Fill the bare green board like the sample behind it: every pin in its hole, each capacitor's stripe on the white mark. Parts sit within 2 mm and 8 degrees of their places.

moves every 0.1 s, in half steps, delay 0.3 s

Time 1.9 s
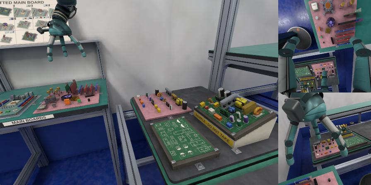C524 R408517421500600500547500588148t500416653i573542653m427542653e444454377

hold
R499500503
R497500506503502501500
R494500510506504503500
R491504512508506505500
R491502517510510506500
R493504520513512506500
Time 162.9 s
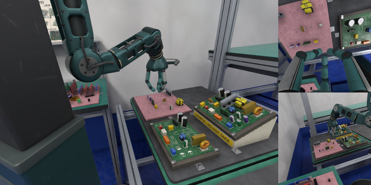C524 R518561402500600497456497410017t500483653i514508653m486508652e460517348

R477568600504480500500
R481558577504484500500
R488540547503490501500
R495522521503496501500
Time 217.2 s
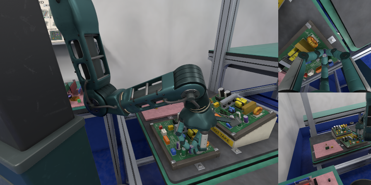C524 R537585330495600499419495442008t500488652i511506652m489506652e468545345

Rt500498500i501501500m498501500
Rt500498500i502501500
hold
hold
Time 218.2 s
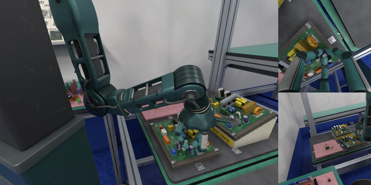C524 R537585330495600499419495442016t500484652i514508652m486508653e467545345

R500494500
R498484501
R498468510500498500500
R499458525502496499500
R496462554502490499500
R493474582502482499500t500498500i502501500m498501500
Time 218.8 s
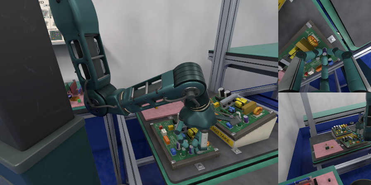C524 R537583330495600499419495441017t500483652i514508652m485508653e468545345

R493486609502476499500
R493496625502474499500
R491500631502472499500
R491500631502472499500
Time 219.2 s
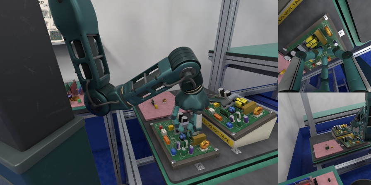C524 R536576343496600499425497434019t500482652i515509652m485509653e467545346

R493500632503472496500
R493500634504472498500
R493500634504472498500
R493502634504472498500
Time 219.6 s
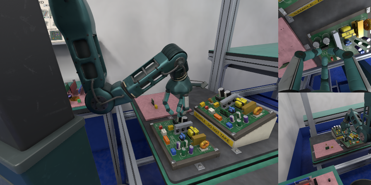C524 R534575371497600498440497420021t500481652i516509652m484509653e466545348

R493506632504472498500
R493512627502474499500
R493522609502478499500
R495528586504482498500
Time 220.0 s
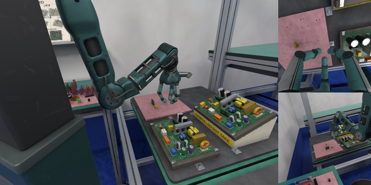C524 R533576399499600499458499409021t500481652i516509652m484509653e472544354

R499526555504488498500
R502518526502494499500
R502510508
R501506502
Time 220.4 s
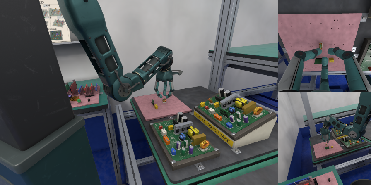C524 R531580421500600499473499404021t500481652i516509652m484509653e478542362

hold
R499502498
hold
hold
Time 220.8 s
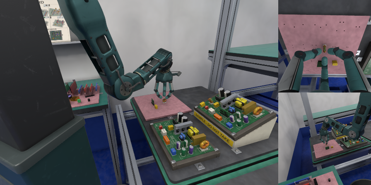C524 R531583423500600500474500403021t500481652i516509652m484509653e479542364

hold
R500506500500498500500
R500512500
R500518500500498500500
R500520500
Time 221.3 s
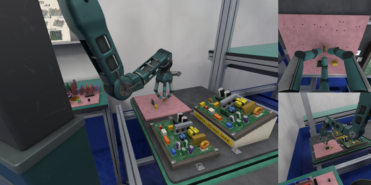C524 R531583423500600500474500403021t500481652i516509652m484509653e479542364

R500516500
R500510500
hold
R500502500
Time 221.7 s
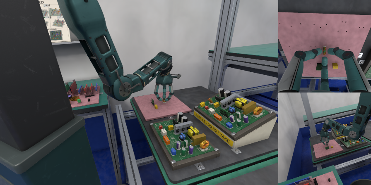C524 R531587423500600500475500403021t500481652i516509652m484509653e478542363

Rt500502500i498499500m503498500
Rt500504500i496498500m505497500
Rt500504500
Rt500504500i496497500m505497500
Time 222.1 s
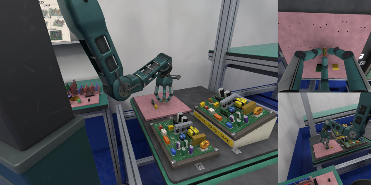C524 R531588423500600500475500403021t500481652i516509652m484509653e478542363

Rt500504500i496497500m505497500
Rt500504500i496497500m503498500
Rt500501499i498499498m503498498
Rt500504497i494496496m507496495
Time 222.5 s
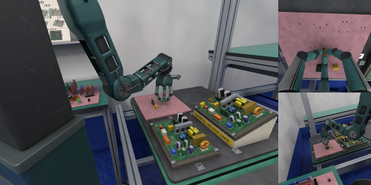C524 R531588423500600500475500403011t500486652i512507653m489507653e478542363

Rt500508496i490494494m511493493
Rt500509496i489494494m511493493
Rt500508496
R500496500t500506497i492495495m509495495
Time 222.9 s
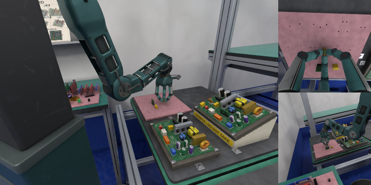C524 R531588423500600500475500403009t500487652i511506652m490506652e478542363

R500492500t500505498i494496497m507496497
R500486500
R501484502
Rm507496496
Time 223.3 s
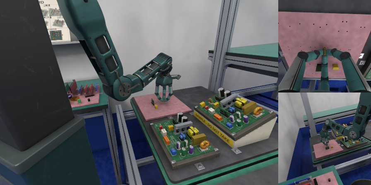C524 R531587423500600500475500403007t500487652i510506652m491505652e478542363

R500498500
R499500498
hold
hold
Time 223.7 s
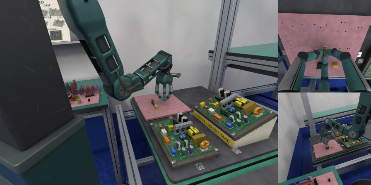C524 R531585423500600500475500403008t500487652i511506652m491505653e478542363

R499494498500494500500
R500486496500486500500
R500478487502466499500
R497476477503444496500
R495484469505424488500t500506497i493495496m507495496
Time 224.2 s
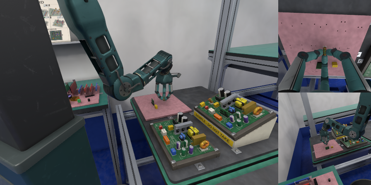C524 R531584422500600500477500403008t500487652i511506652m491505652e479542363

R494494462511412478500t500507496i492494495m508495495
R492500468513422473500t500508496i491493495m509494495
R494500476513440469500t500508496i491493494m509494494
R495502478513448469500t500507496i492494495m508495495
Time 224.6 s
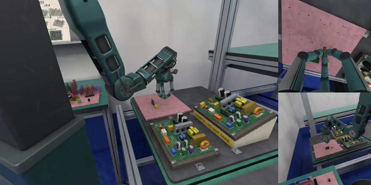C524 R531580418504600503515502401008t500487652i511506652m491505652e480542362

R495502478510450468500t500505497i494495496m506496496
R496502479507452465500i495495497m506496497
R496502479503454462500i495495497m506496497
R496500479500456462500i495495497m506495497
